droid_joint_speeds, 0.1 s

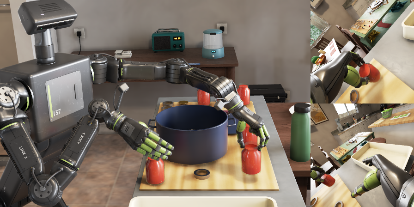R joints 40 10 -52 126 -3 -95 111, 476 43 1028, 45 68 -57, 83 -56 0, 96, tips 15 -12 123, 21 106 124, 4 106 125, -13 107 122, -28 104 102. L joints 80 47 -79 77 55 -64 47, 646 327 943, 2 0 -100, -98 -22 -2, 44, tips 16 -17 124, 24 -77 126, 6 -76 125, -10 -43 56, -22 -42 51. Torso joints 412. Base. Camera 1293 -1065 1634, -57 75 -33, 81 59 -5

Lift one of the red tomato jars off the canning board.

[-0.01, 0.00, 0.01, -0.02, 0.03, 0.08, 0.00, 0.00, 0.000, 0.025, 0.005, 0.000, -0.025, 0.005, 0.000, -0.025, 0.000, 0.000, -0.025, 0.000, 0.000, -0.015, 0.010, 0.12, 0.47, 0.17, 0.97, 0.26, -0.29, -0.16, 0.70, 0.000, 0.000, 0.000, 0.000, 0.000, 0.000, 0.000, 0.000, 0.000, 0.000, 0.000, 0.000, 0.000, 0.000, 0.000, 0.000, 0.000, 0.000, 0.00]
